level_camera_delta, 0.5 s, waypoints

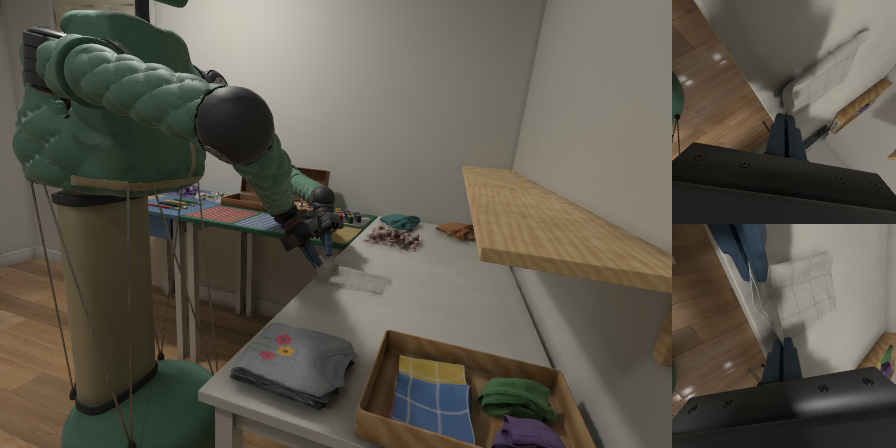R -27 382 993, 59 79 -17, 72 -61 -33, 2. L 3 380 1084, 15 72 -68, 55 -64 -54, 2. Base. Camera 1213, 2 25 97, 100 -8 0

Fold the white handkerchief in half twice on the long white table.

R538468487513500526498 L539467487517492524498 B500500500
